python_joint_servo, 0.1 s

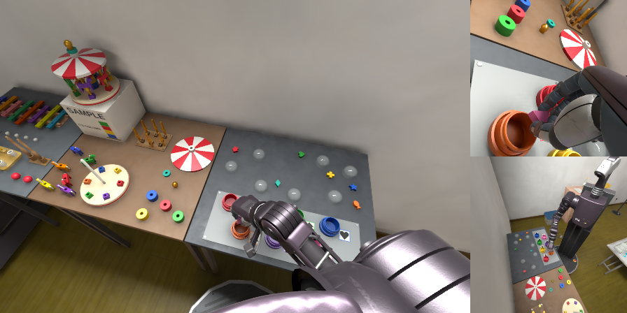R joints -21 21 -13 133 12 -69 4, 318 -120 66, 1 0 -100, 93 36 1, 6, tips 16 32 104, 18 55 106, 4 44 104, -8 34 56, -18 33 50. Torso joints 717. Base. Head -20 54. Camera 117 -27 679, 55 -20 -81, -34 -94 0
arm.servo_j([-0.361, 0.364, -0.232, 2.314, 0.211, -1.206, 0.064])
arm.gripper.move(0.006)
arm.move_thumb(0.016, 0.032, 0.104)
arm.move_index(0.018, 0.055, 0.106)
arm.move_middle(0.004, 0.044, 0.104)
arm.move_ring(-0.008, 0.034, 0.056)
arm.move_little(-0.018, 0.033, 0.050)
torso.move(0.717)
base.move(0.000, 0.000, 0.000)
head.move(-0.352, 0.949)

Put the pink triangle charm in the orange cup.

arm.servo_j([-0.417, 0.356, -0.237, 2.284, 0.178, -1.130, 0.063])
arm.gripper.move(0.000)
arm.move_thumb(0.018, 0.041, 0.100)
arm.move_index(0.018, 0.046, 0.104)
head.move(-0.350, 0.947)
